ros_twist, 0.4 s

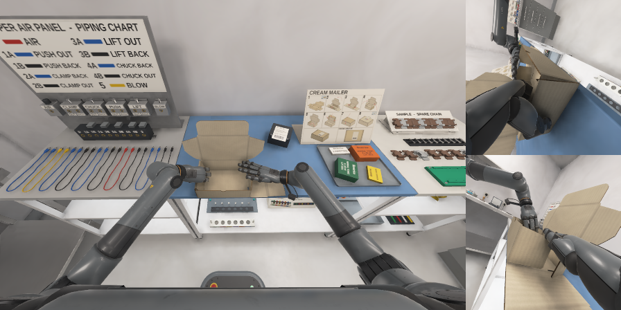R 518 -94 873, 6 59 -81, 40 72 56, 28, tips 58 104 74, 33 143 97, 6 153 101, -22 143 98. L 533 153 901, 58 4 -82, -1 100 5, 14, tips 17 -35 122, 25 -66 124, 6 -64 124, -14 -61 121. Base. Head 0 49. Camera 127 1 1515, 66 0 -75, 0 -100 0

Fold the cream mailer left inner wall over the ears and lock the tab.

right_twist: {linear: {x: 0.007, y: 0.000, z: -0.008}, angular: {x: -0.01, y: -0.10, z: 0.00}}
right_gripper: {position: 0.028}
right_thumb: {thumb_x: 0.005, thumb_y: -0.001, thumb_z: 0.000}
right_index: {index_x: 0.000, index_y: 0.000, index_z: 0.000}
right_middle: {middle_x: 0.000, middle_y: 0.000, middle_z: 0.000}
right_ring: {ring_x: 0.000, ring_y: 0.000, ring_z: 0.000}
left_twist: {linear: {x: -0.002, y: 0.005, z: 0.004}, angular: {x: -0.16, y: -0.01, z: 0.00}}
left_gripper: {position: 0.000}
left_thumb: {thumb_x: 0.002, thumb_y: -0.009, thumb_z: -0.004}
left_index: {index_x: 0.000, index_y: 0.004, index_z: -0.001}
left_middle: {middle_x: 0.000, middle_y: 0.003, middle_z: -0.001}
left_ring: {ring_x: 0.000, ring_y: 0.012, ring_z: -0.003}
cmd_vel: {linear: {x: 0.000, y: 0.000}, angular: {z: 0.000}}
head: {pan: 0.00, tilt: 0.00}
